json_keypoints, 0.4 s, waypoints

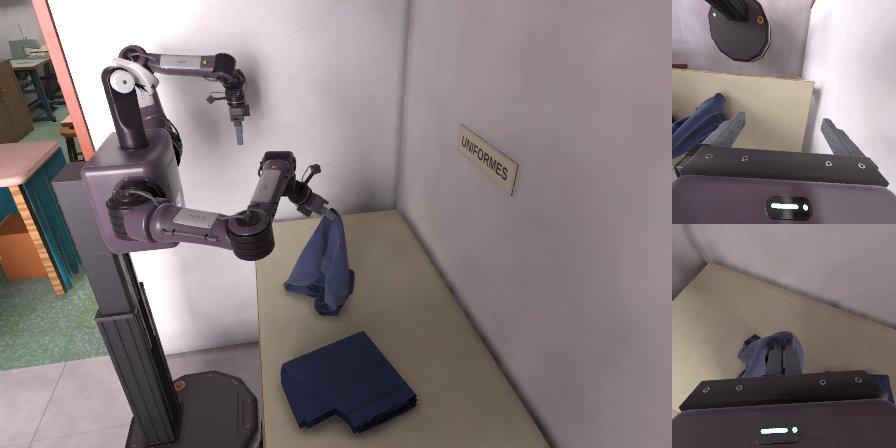R 578 -17 357, 68 18 -71, 41 -90 15, 3. L 314 420 485, 0 0 -100, 0 100 0, 110. Base. Camera 386 -1174 1033, 15 84 -52, 98 -19 -1
{"right": {"points": [496.8, -38.8, 442.3, 573.6, -6.4, 355.2, 582.8, -26.8, 358.7]}, "left": {"points": [314.1, 420.1, 604.5, 313.8, 484.9, 484.4, 313.8, 354.9, 484.6]}, "base": [0.0, 0.0, 0.000]}

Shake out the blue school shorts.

{"right": {"points": [477.5, -25.4, 509.8, 567.3, 9.3, 437.4, 573.6, -10.6, 438.7]}, "left": {"points": [313.7, 419.4, 603.9, 313.6, 484.3, 483.8, 313.6, 354.3, 484.0]}, "base": [-0.1, 0.2, 0.000]}
